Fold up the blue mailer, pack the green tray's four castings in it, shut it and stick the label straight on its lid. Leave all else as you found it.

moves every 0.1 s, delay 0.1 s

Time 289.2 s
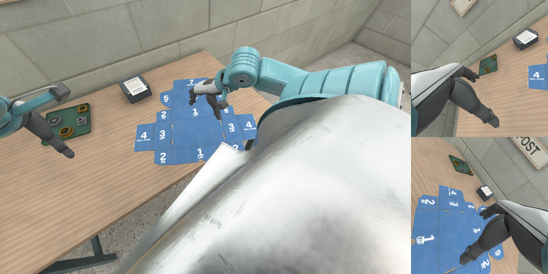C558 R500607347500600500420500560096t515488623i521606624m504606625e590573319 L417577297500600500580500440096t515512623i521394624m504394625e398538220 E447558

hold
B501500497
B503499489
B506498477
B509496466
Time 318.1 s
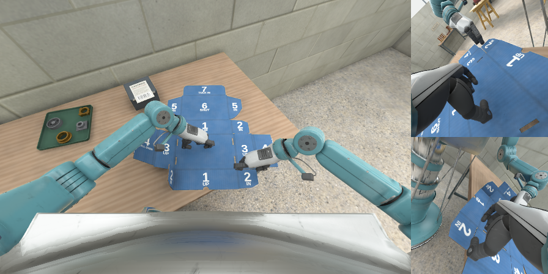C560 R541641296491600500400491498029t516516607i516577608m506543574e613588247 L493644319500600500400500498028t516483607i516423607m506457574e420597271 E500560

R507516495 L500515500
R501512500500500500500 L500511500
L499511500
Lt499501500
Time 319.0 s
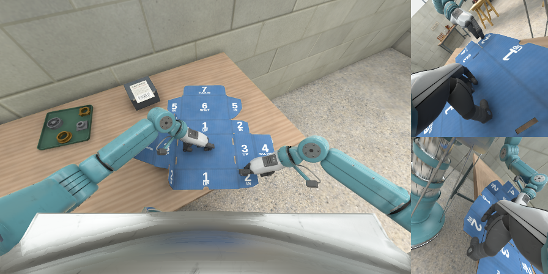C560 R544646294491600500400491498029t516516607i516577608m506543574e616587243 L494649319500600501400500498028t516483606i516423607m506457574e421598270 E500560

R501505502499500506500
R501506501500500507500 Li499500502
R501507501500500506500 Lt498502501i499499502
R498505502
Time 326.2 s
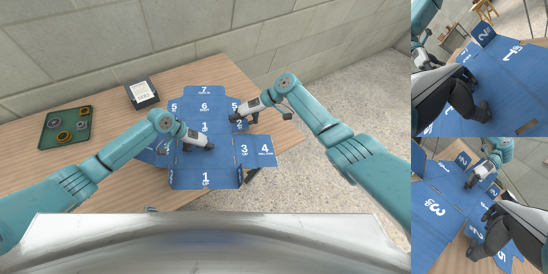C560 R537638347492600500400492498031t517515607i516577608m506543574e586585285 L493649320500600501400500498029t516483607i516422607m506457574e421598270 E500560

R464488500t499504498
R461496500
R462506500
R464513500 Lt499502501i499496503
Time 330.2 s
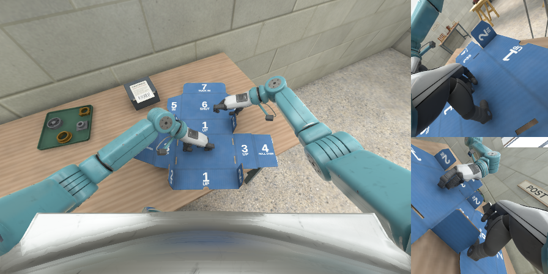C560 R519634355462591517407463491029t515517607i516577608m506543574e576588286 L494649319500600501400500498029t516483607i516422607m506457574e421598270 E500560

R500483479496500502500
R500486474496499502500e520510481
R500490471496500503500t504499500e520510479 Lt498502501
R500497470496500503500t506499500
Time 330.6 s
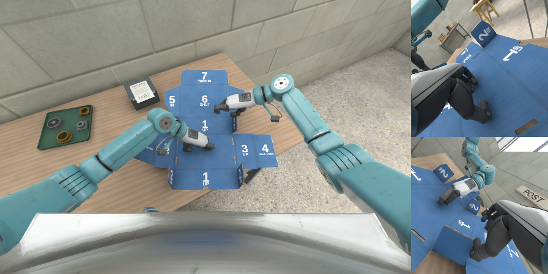C560 R519626346460591513408461492028t510518606i516577608m506543574e584591279 L494649319500600501400500498029t516483607i516422607m506457574e421598270 E500560

R500502470496500503500t508498500
R499507472495500502500t509498500
R499511475495500503500t510498500
R500514481t509497500
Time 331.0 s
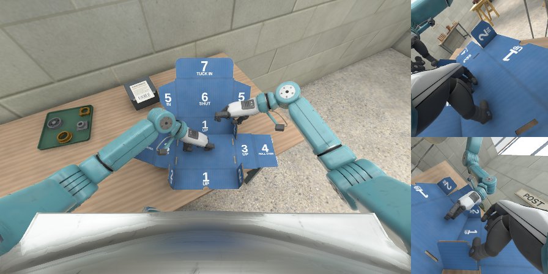C560 R519625336458590509409459493027t514518606i516577608m506543574e588594273 L494649320500600501400500498029t516484607i516423607m506457574e421598271 E500560

R501513487497501502500t507497500 Lt498501501
R501503493497501501500
R502493497496500500500t501496501
R511487492497500497500t501497500
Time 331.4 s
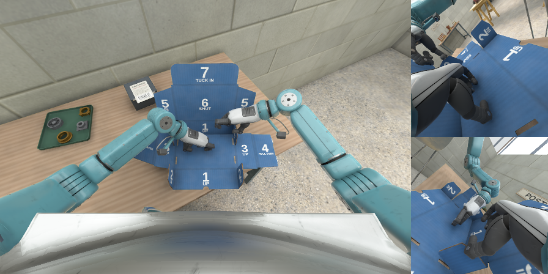C560 R519624330459591506409459495029t521516607i516577608m506543574e591595268 L494649319500600501400500498029t516484607i516422607m506457574e421598270 E500560

R522489484498501493500t498498500
R535500481498501490500t495501500 Lt497501501
R543511484498500490500
R548520491498500490500
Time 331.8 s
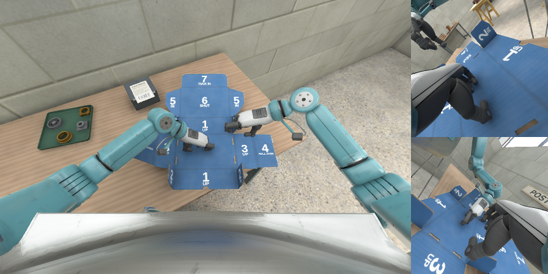C560 R533624322471596504404471497030t518515607i516577608m506543574e602592263 L494649319500600501400500498029t516483607i516422607m506457574e421598270 E500560

R549525497498500491500
R549526501498500491500t499501500
R548526501498500491500
R545527501498500491500
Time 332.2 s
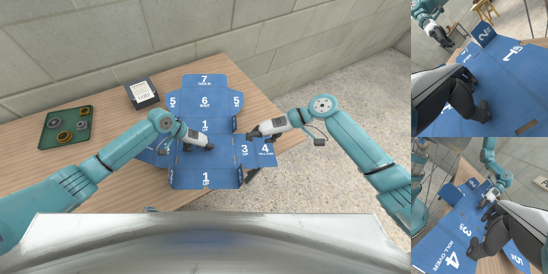C560 R554634321484599501401484497029t516516607i516577608m506543574e609588259 L494649319500600501400500498029t516483607i516422607m506457574e421598270 E500560

R539528501498500492500
R525526501 Li499498502
R510522501499500498500
R501514501
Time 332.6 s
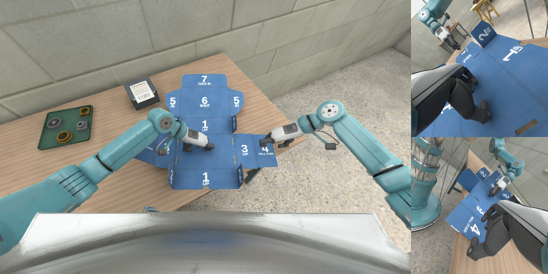C560 R565644321490600500400490498029t516517607i516577608m506543574e610587258 L494649319500600501400500498029t516483607i516422607m506457574e421598270 E500560

R500505501500500499500
hold
hold
R500505502
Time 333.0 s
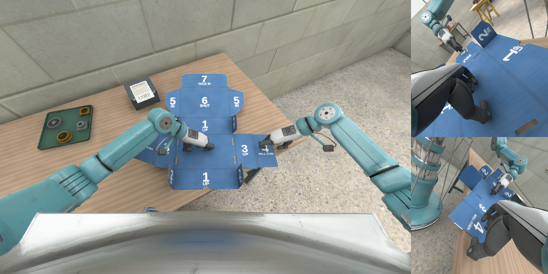C560 R566646321491600500400491498029t516517607i516577608m506543574e610588258 L494649319500600501400500498029t516483607i516422607m506457574e421598270 E500560

R499509502
R499509502
R499507502
R496504502
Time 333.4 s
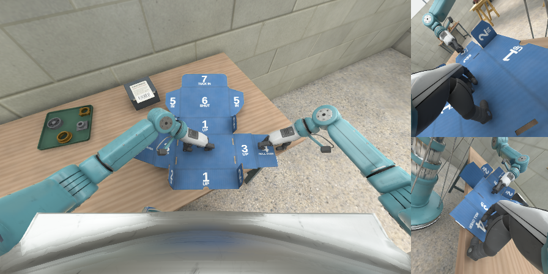C560 R565649321491600500400491498029t516517607i516577608m506543574e608589259 L494649319500600501400500498029t516483607i516422607m506457574e421598270 E500560

R493502501
R492502500 Lt496502501
R493501500500500501500 Lt497502501
R496497501500500507500
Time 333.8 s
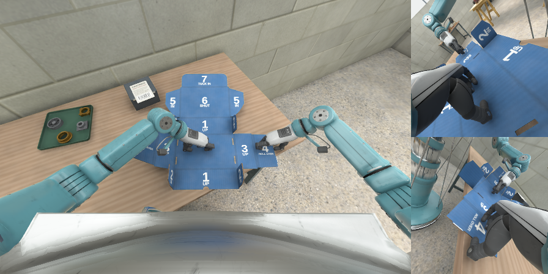C560 R563649321492600500400492498029t516516607i516577608m506543574e607590259 L494649319500600501400500498029t516484607i516423608m506457574e421598270 E500560

R498492501499500514500t500501499
R499489501499500518500 L498512500
R500487501499500519500
R498485501500500520500t500503498 Lt497501501
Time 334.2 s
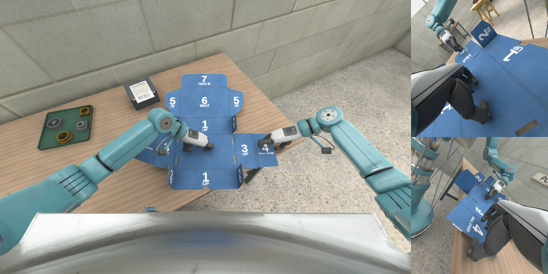C560 R563645321473596499404473498031t516515608i516577608m506543574e607590258 L494649319500600501400500497029t516484607i516423608m506457574e421598270 E500560

R496483501500500520500
R493481501499500520500
R491479501499500519500t499502499
R485478501500500514500 Lt497500501
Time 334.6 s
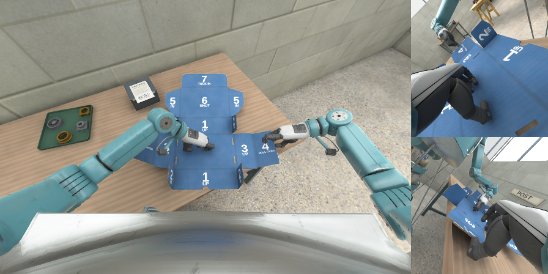C560 R560636321445584499416445499029t516517607i516577608m506543574e605592259 L494649319500600501400500497029t516484607i516423608m506457574e421598270 E500560

R480478500
R474477500499499501500 Li500496502
R471476501499499497500e504498497
R467475501500500492500
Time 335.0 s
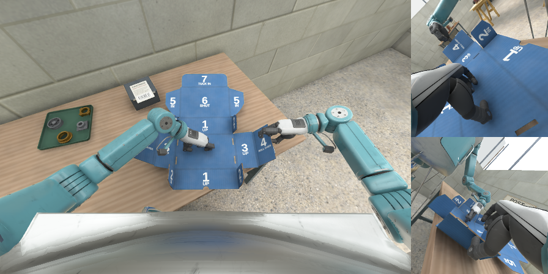C560 R552627321442581498419442498027t516518606i516577608m506543574e605593257 L494649319500600501400500498029t516483607i516422607m506457574e421598270 E500560

R463475501500500488500t500499500 Li499497502
R457480500500500485500
R453485501500500483500
R450493501500500482500
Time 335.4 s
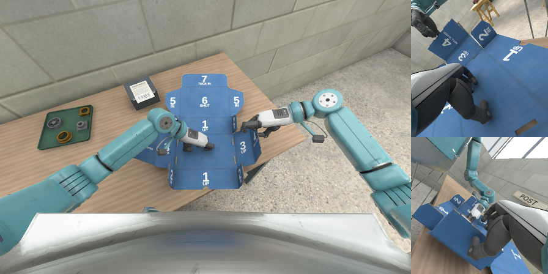C560 R534617320462592499408462498028t515517606i516577608m506543574e605590262 L494649319500600501400500498029t516483607i516422607m506457574e421598270 E500560

R453497501501500483500t501499500
R478493501501500488500
R507485501500501495500
R528478502499501499500t500499500
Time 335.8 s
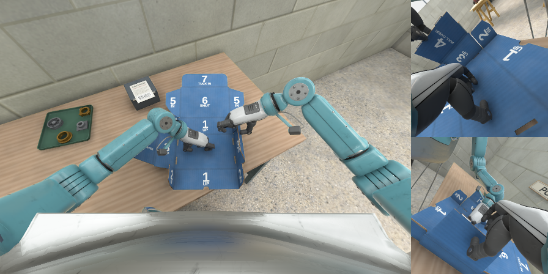C560 R525613320479598500402479498029t516517607i516577608m506543574e601588270 L494649319500600501400500498028t516483607i516422607m506457574e421598270 E500560

R533475499
R518482486 Lt497501501
R498494471 Li500498502
R487503461
